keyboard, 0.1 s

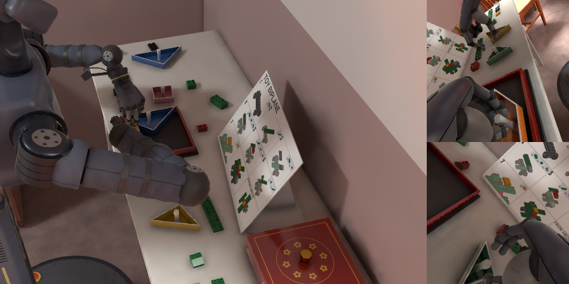R -148 1228 1236, -1 100 0, 88 0 48, 36, tips 15 21 125, 24 72 125, 6 72 125, -10 40 66, -22 39 60. L -261 1226 1464, 2 100 -5, -58 5 82, 6, tips 15 -34 124, 24 -55 125, 6 -56 125, -11 -43 56, -22 -42 51. Camera 1304, 1 67 75, 100 -1 0

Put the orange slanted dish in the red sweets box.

L> f3 x6
